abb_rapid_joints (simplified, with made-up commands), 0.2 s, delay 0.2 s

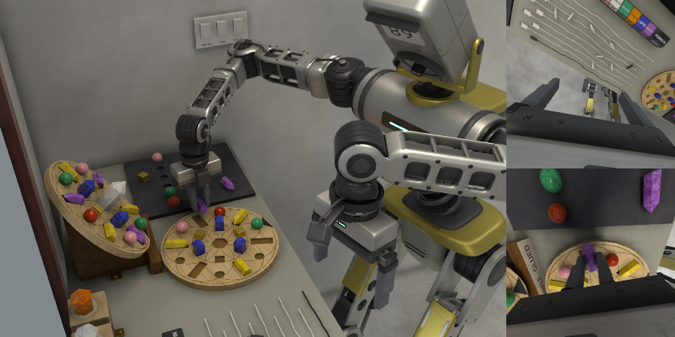R joints 73 80 -85 111 -97 80 -52, 367 -384 858, -1 0 -100, -99 13 1, 22. L joints 128 38 -109 83 -62 98 -137, 470 210 1129, 0 0 -100, 0 -100 0, 110. Torso joints 387. Base. Camera 931 624 1728, -49 -67 -56, -80 60 -3
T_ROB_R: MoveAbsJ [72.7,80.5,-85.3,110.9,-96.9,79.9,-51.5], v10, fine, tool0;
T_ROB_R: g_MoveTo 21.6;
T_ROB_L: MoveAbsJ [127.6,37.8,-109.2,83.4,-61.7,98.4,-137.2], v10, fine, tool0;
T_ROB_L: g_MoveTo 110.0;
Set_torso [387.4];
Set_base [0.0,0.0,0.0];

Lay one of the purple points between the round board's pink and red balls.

T_ROB_R: MoveAbsJ [71.3,75.6,-85.9,109.1,-99.0,78.7,-50.9], v100, fine, tool0;
T_ROB_R: g_MoveTo 0.0;
